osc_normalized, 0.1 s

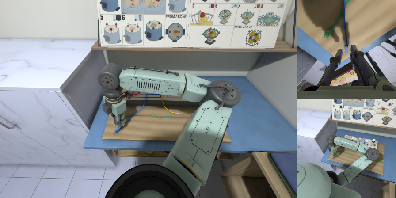R 537 154 877, -9 8 -99, -65 -76 0, 24. Base. Camera 237 2 1348, 70 2 -72, 2 -100 0

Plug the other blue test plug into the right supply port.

[0.001, 0.001, -0.058, 0.000, 0.000, 0.000, 0.60, 0.000, 0.000, 0.000]
